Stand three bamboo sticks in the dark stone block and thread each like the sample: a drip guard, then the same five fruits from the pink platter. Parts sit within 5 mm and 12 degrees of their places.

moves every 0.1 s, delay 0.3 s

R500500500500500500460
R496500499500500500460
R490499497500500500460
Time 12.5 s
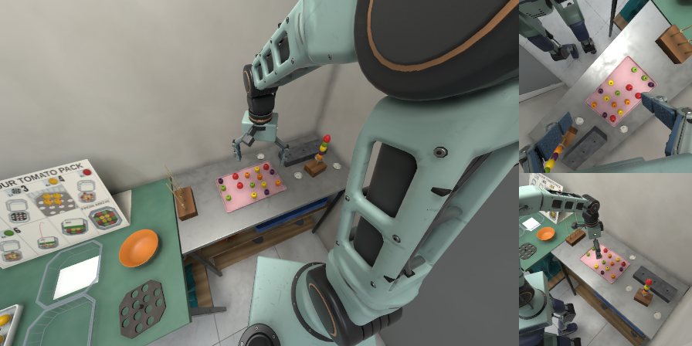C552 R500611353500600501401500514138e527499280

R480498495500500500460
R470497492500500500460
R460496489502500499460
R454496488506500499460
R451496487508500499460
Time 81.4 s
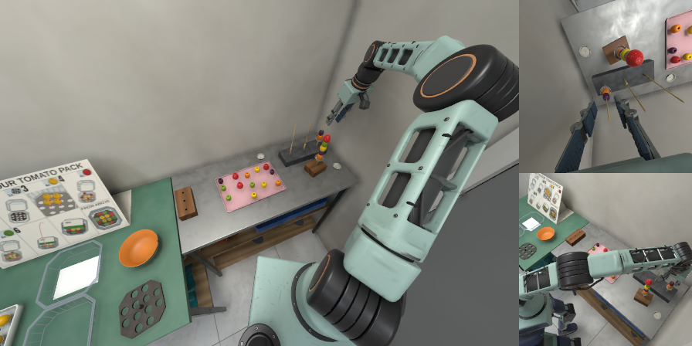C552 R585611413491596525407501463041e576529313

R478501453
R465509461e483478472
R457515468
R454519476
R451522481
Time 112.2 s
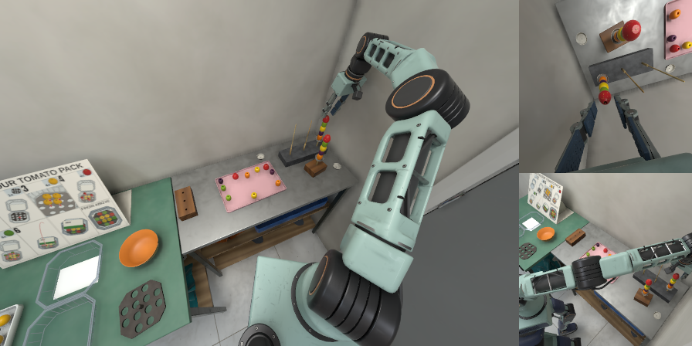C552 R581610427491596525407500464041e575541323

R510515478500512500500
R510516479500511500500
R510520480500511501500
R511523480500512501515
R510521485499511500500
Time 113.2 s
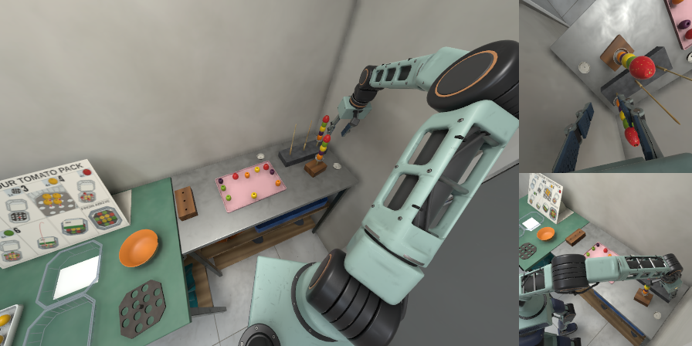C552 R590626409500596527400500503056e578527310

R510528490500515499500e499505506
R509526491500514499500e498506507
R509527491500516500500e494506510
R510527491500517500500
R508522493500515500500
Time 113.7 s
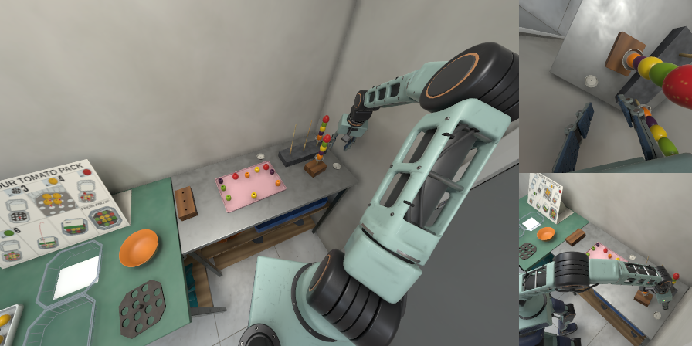C552 R596642403509596526405500532056e577528311

R506517494500511500500
R506521494500508500500
R507527493500506500500
R505525495500505500500
R502517498500505499500
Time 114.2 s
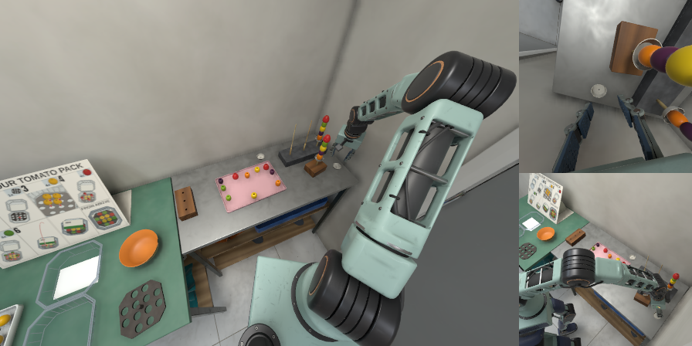C552 R600654399514596523417499555056e574531316

R500509499
R500503500500501500500
hold
hold
hold
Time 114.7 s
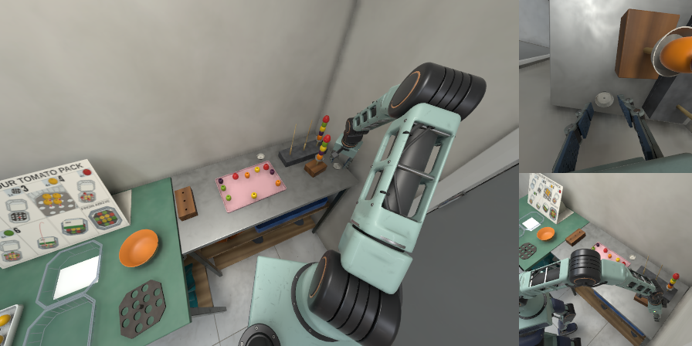C552 R602664397516596521421500562056e573536321

hold
R500500500
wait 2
R500504500
R500508500
R500510500
R500508500
R500505500
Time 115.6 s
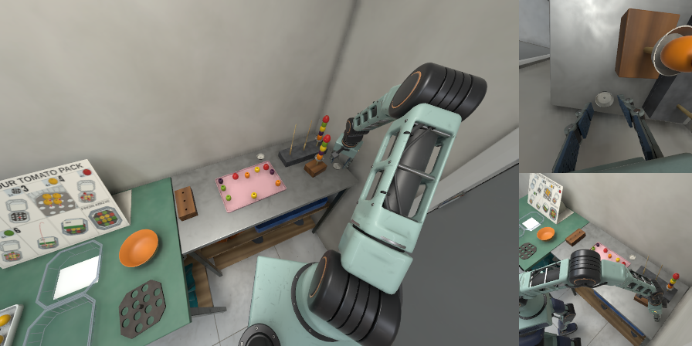C552 R602664397516596521421499562056e573537321

hold
R500500500
R500499500500500500479
hold
R500500500
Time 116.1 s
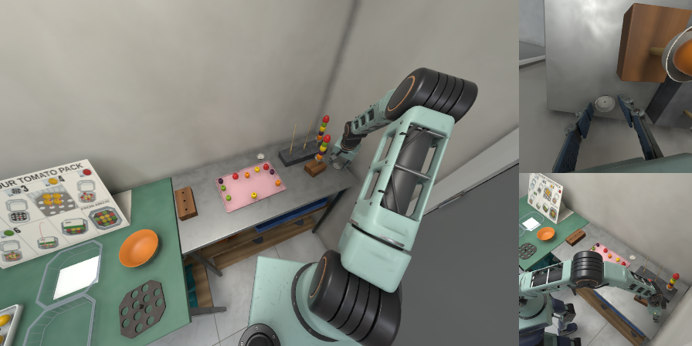C552 R602668397516596521421500562056e573539322

hold
hold
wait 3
R500494500
R500485500
R499470500
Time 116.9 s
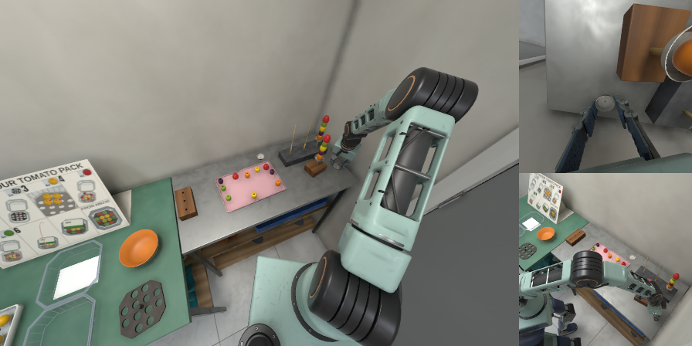C552 R602668397516596521421500562040e573539322

R498458501
R493451504
R488449507
R481450510499496500500e491480486
R477452512499492500500e493483487
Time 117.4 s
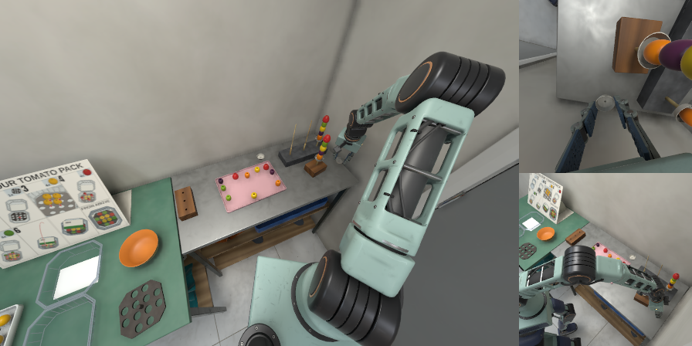C552 R601653398516596522421499562040e572532318

R474453514500488500500e493486488
R471456516500485500500
R470459516500484500500
R470461517500483500500
R471465516500483500500
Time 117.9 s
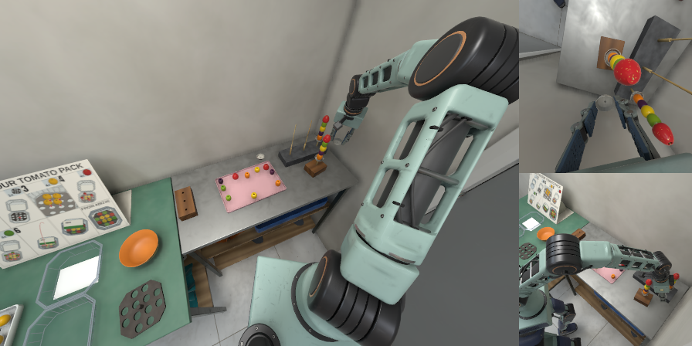C552 R590626404513596523414500550040e567521310

R473470515500484500500
R477476513500489501500
R479479512500493501500
R475478513500496500500
R471477515500497500500
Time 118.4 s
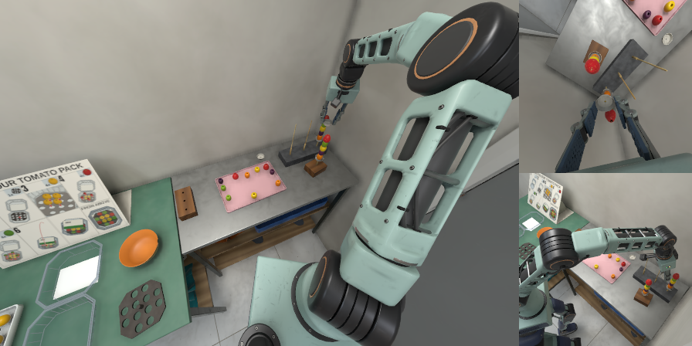C552 R574607412506596526403500522040e564518308

R475484514500497500500
R484493510500497500500
R493498505
hold
R500499500
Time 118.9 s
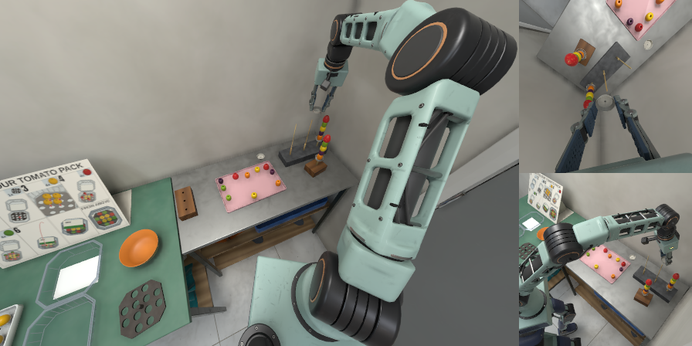C552 R561597419504596526401500515040e559520313

hold
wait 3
R500505500
R500511500
R500520499
R500525498
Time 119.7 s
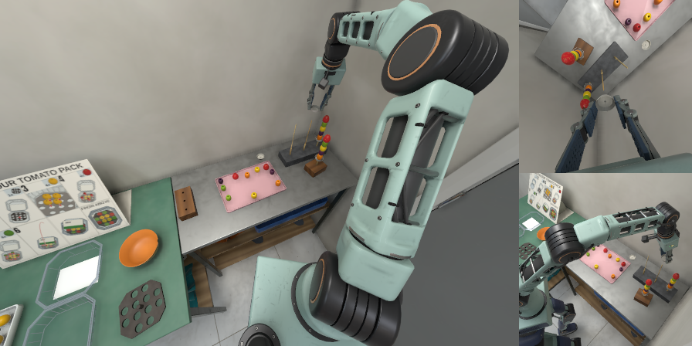C552 R560597420504596526401500514040e558520314

R501522499
R501515500
R500511500
R500508499
R500504500
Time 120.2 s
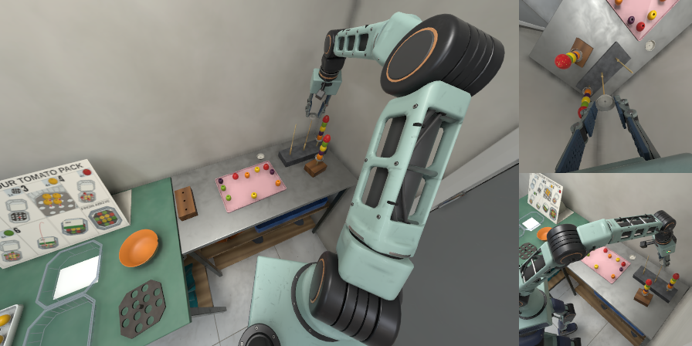C552 R560606419504596527401500514040e559522315

hold
hold
R499505500
R499513500
R500527500e505507505
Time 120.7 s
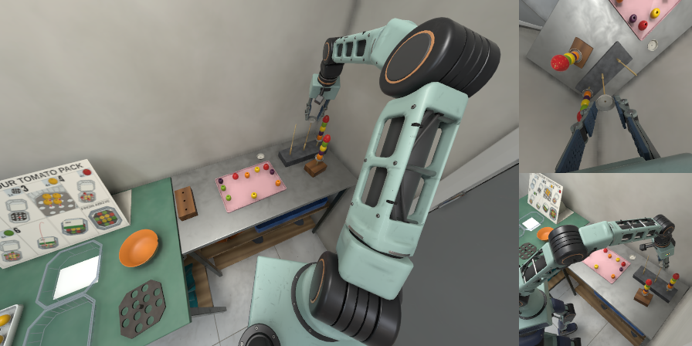C552 R560610419504596526401500514040e559522315

R500538500e507511508
R501547500
R500550500
R500548500
R500542500
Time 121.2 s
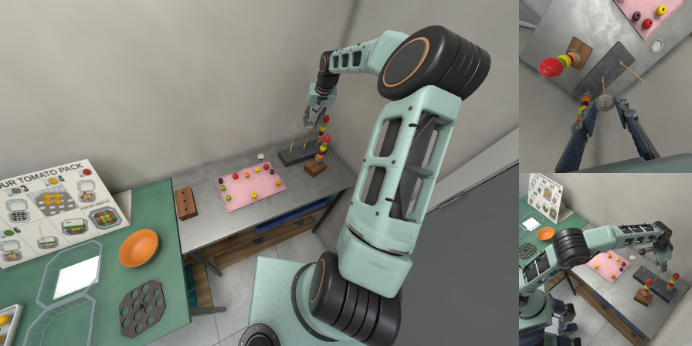C552 R560620419504596526401500514040e561525318

R500531499
R500518500500500500512
R500508500
hold
hold
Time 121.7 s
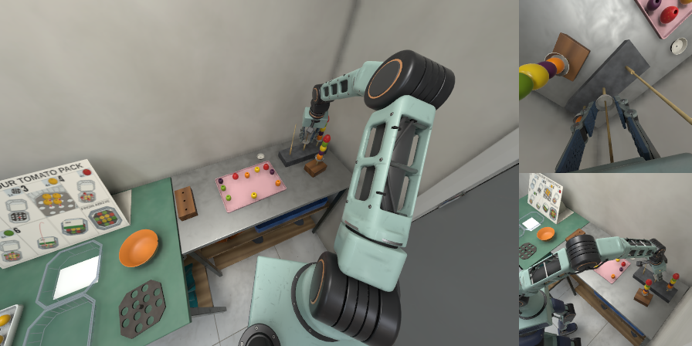C552 R560644419504596526401500514040e561534324

hold
hold
R500493500
R500485499
R499473495
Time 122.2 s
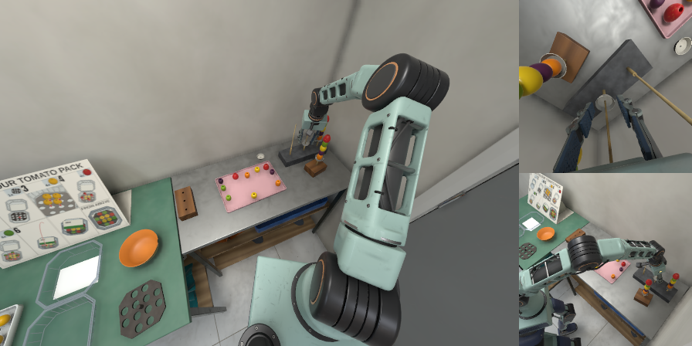C552 R560646420504596526401500514052e562535325

R497463489500500500487
R494457480499500500500
R491457472497500500500
R489459468497500500500
R486463466497500501500
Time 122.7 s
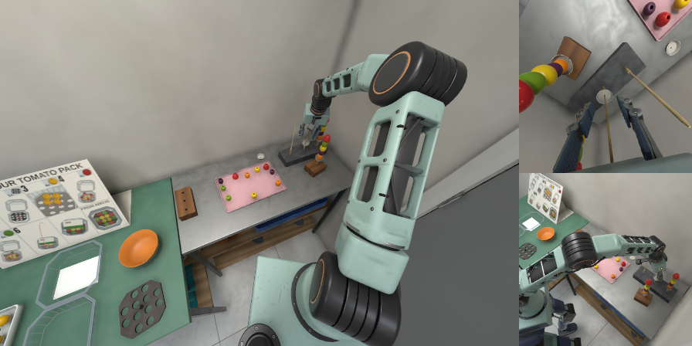C552 R560635417504596527401500514051e561528320

R475473466497500501500e491477473
R464484469496500500500
R456497474496500500500
R451506479496500501500
R451513483496500501500
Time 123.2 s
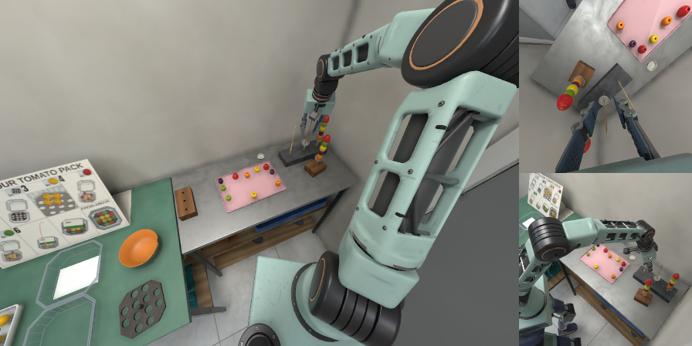C552 R552615401503597523401500515039e556512304

R451516486496500501500
R450520488496500501500
R451522489497500501500
R452524490497500501500
R454525491496499501500
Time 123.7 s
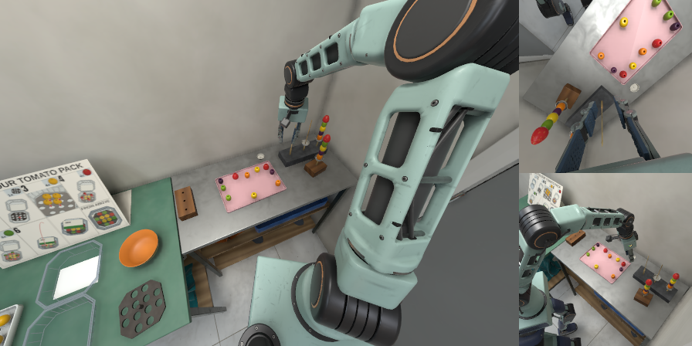C552 R526618390502599517401500515039e546509302

R456528491496499501500
R458531492e482517520
R461535492
R465539493
R475542495
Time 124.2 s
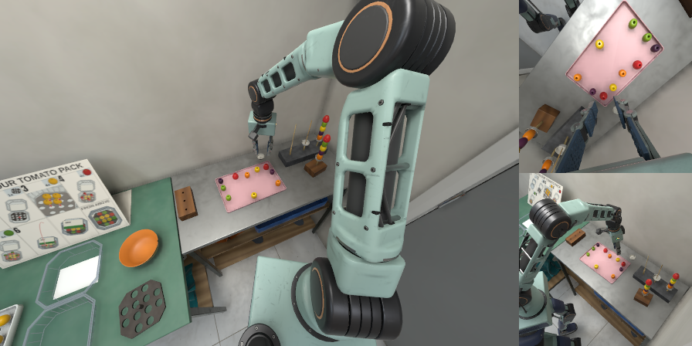C552 R501631384501599510401500514039e536515312

R484540497
R493530499
R497519499
R500508500
hold
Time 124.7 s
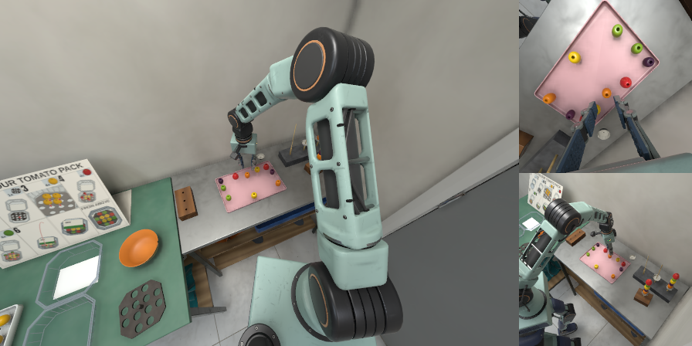C552 R485652381501600509401500514039e525526322

hold
hold
hold
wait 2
R500508500
R500515500
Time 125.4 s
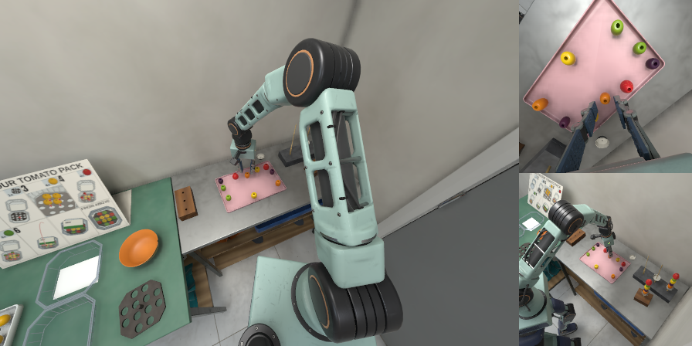C552 R484658381501600510401499514039e524529324

R500519501
R500517501
R500510500
hold
hold
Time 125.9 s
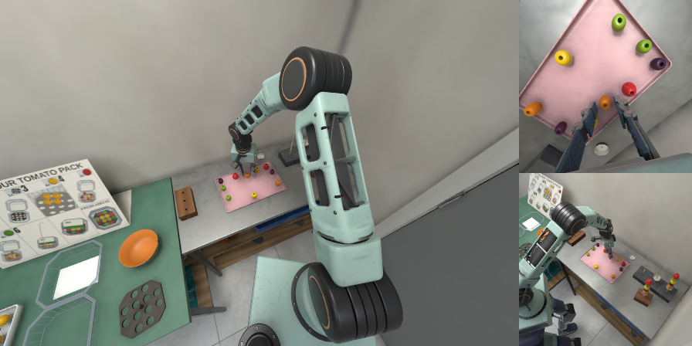C552 R484664381501600510401500514039e522532326

R500500500499500500483
hold
hold
hold
hold
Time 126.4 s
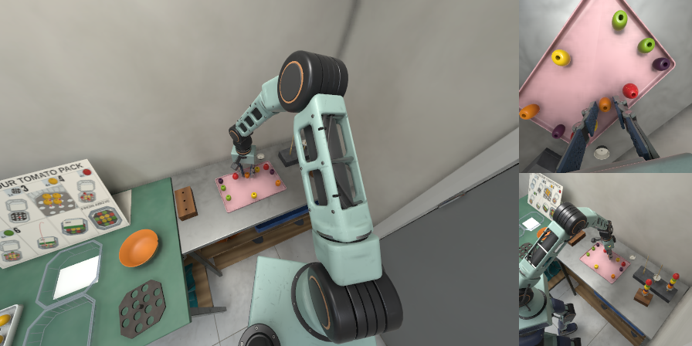C552 R484666381501600509401500514031e522533327

hold
R500494500
R501486500
R501474500
R504464502e512481488
R513459506e518480487
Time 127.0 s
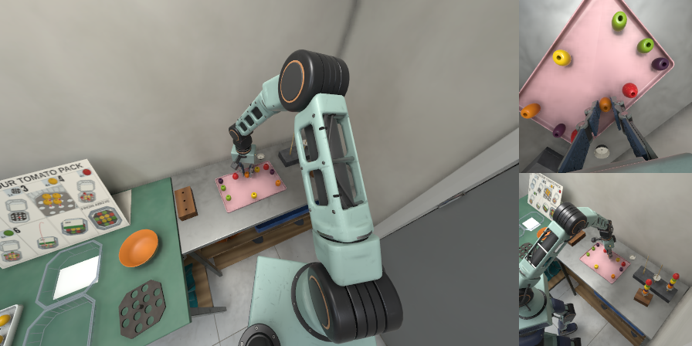C552 R484664381501600509401500514026e522533326

R523458511e522482487
R530461514e523485488
R534463516e523488489
R535467517e521491491
R537467519e520492492
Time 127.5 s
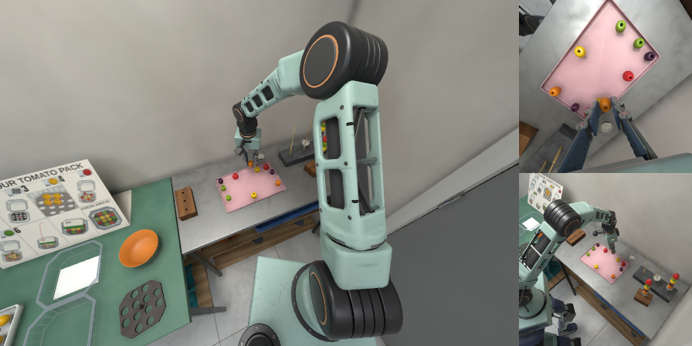C552 R491644385501600509401499514026e529524320

R538469519e519494494
R539470519e518496495
R539471519e517498496
R539471519e515500498
R540472520e514503500
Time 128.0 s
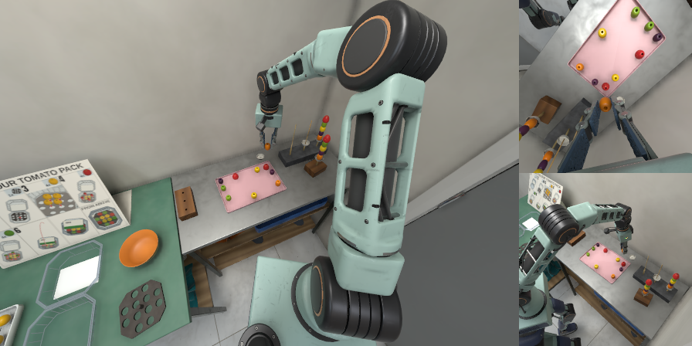C552 R511626394501600509401499514026e541518315

R541473521e514505502
R540474521e513507504
R540474521e512509507
R541476522e512513510
R541478523
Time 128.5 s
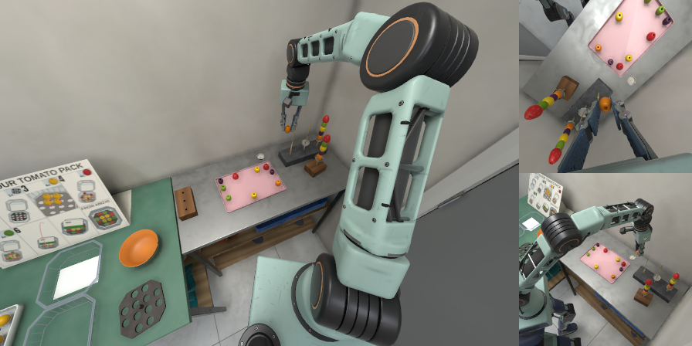C552 R533610404500600509401499514026e549519314

R539482523
R535487522
R525493517
R515498511
R506499505
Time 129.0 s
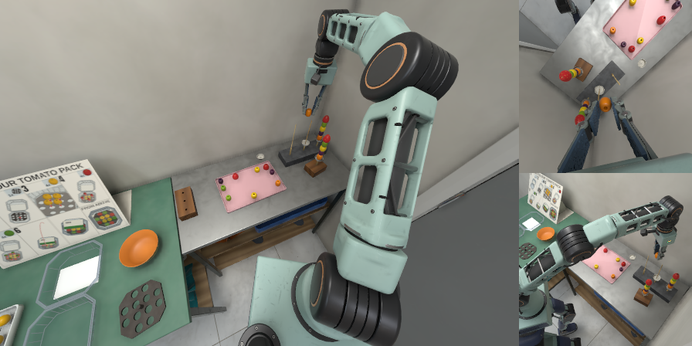C552 R554598416500600509401499514026e556527321

hold
R500500500
hold
hold
hold
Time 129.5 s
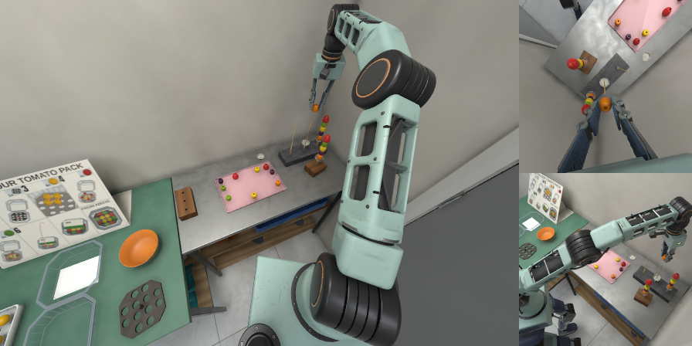C552 R560597420501600509401500514026e557534326

hold
R500506501
R500514501
R500523501
R500526500
R500524500
R500521500
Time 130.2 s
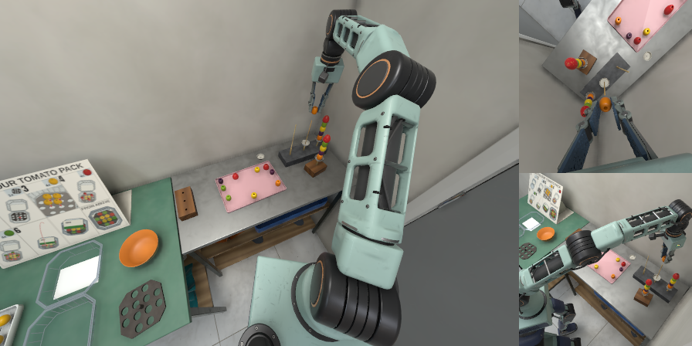C552 R560601420501600509401500514026e557534326

R500527500
R500536500
R501546500
R501550500
R500550500e507516507
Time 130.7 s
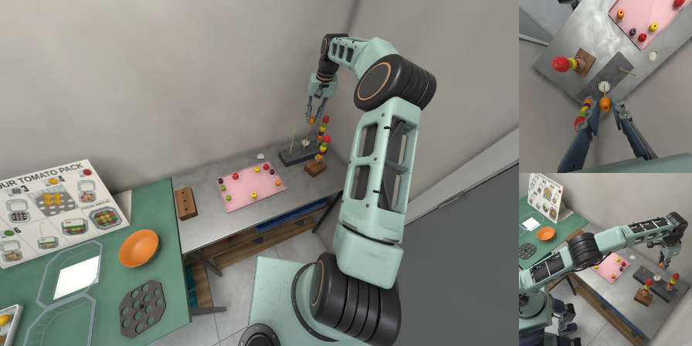C552 R560616420501600509401500514026e559536327

R500544500
R500532500
R499520500501500500511
R499509500
hold
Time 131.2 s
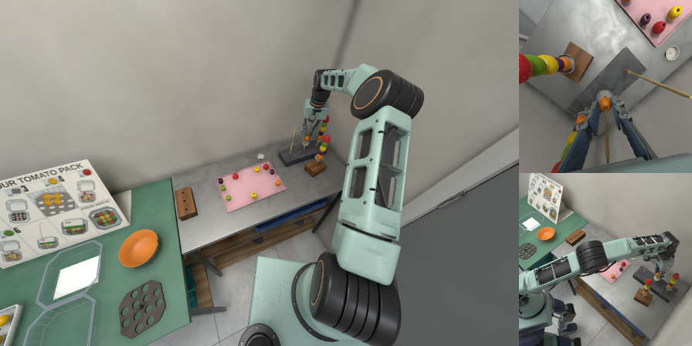C552 R561641420501600509401500514026e561543330

hold
hold
hold
hold
R500493500
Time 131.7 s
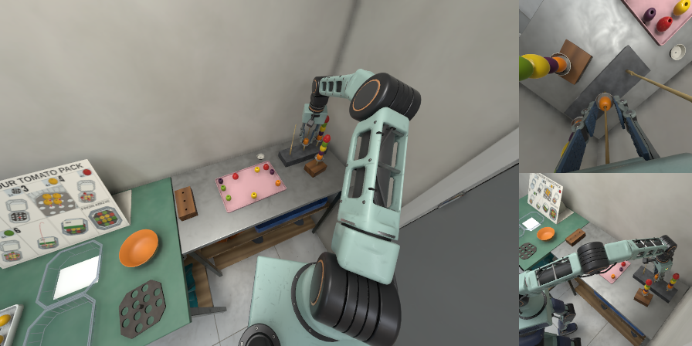C552 R560644421501600510401500514037e562545331

R500486499
R499481497
R498481495500501500497
R498486493500504500500
R497493490499507500500
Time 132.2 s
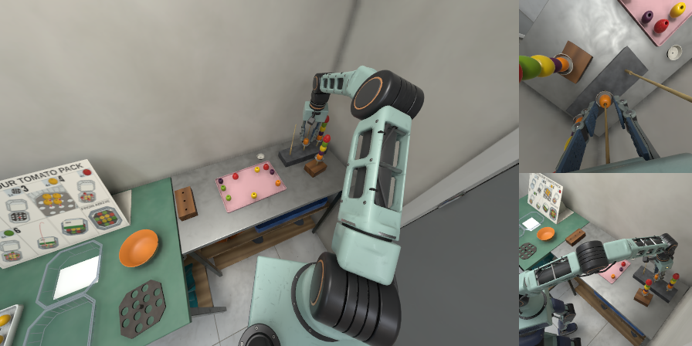C552 R560641420501600510401500514037e561543330

R494497483499511500500
R492497477500514500500
R491498473500515500500
R490499475500514500500
R486502476499515500500
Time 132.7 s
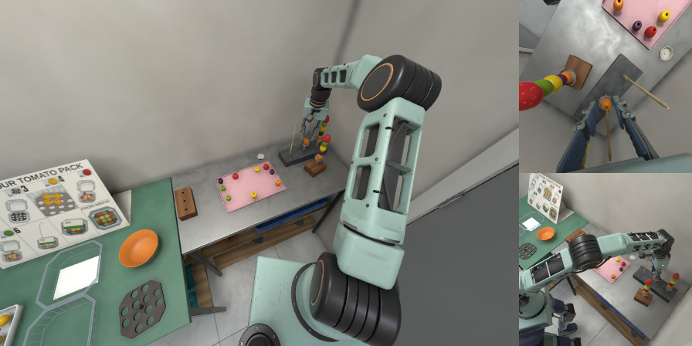C552 R558635414502600509404500527034e560536326

R482503477499515500500
R484503483500512500500
R487503489500510500500e494494496
R486504490499511500500
R482505489499514500500
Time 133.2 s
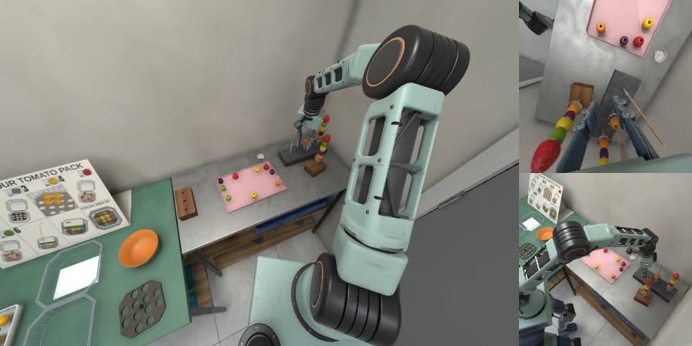C552 R551636401505600508415500552034e554524319

R476506488500517500500
R474507488500518500500
R476507490500517500500
R478507493500515500500
R479507493500515500500
